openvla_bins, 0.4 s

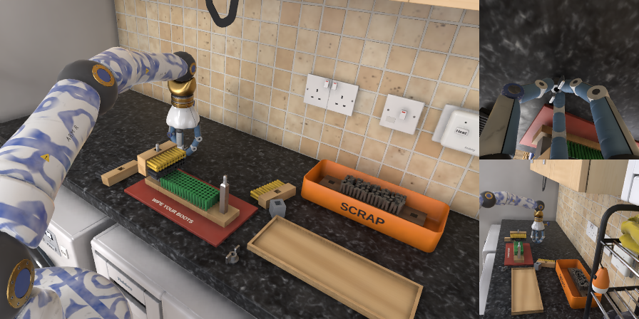R -162 -22 990, -6 85 52, 80 35 -48, 11, tips 0 -17 146, 10 5 146, -10 6 146. Base. Camera 526, 6 -86 -51

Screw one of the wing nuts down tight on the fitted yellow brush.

129 90 98 128 128 128 0 128 128 128 128 128 128 128 128 128 128 128 128
